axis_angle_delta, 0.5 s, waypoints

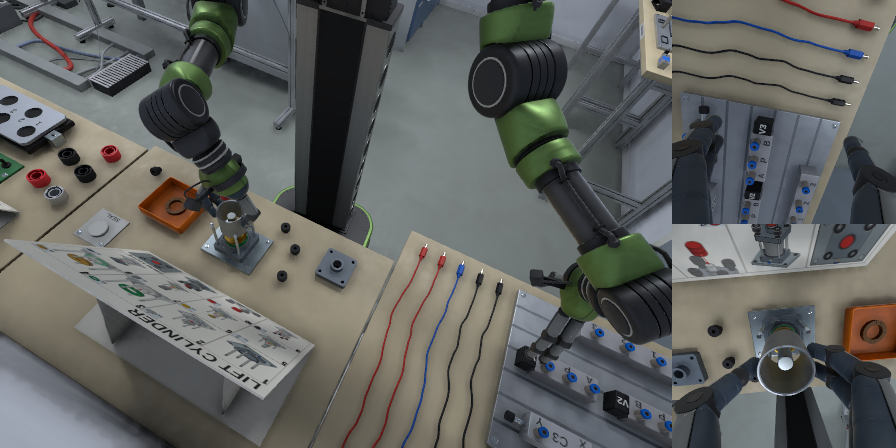R 471 -20 128, -1 -3 -100, -10 -99 3, 48, tips 0 -32 145, 12 33 146, -12 34 147. L 442 593 140, 0 0 -100, -100 0 0, 126, tips 0 75 145, 12 -74 147, -12 -74 147. Base. Camera 807 267 726, -56 -12 -82, -35 93 10

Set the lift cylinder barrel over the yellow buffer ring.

right position: 0.0 0.0 -1.2; rotation: -0.72 -0.69 0.02 0.3; gripper: 3.3; thumb: 0.0 1.6 -0.4; index: 0.0 -1.4 -0.3; middle: 0.0 -1.5 -0.3
left position: 0.0 0.0 0.0
base: 0.0 0.0 0.0
